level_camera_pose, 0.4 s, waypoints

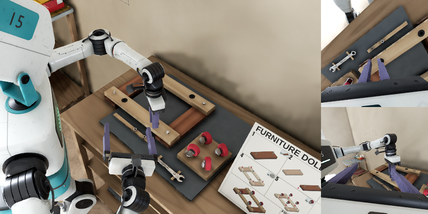R -100 821 674, -15 7 99, 95 29 13, 128. L -17 979 842, 0 100 0, -29 0 96, 22. Base. Camera 1076, 1 73 69, 100 -1 0
R475705419485507599595529513128 L496745461500600500471500596022 B500500500

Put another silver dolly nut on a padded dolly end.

L480748466501600500430501571023
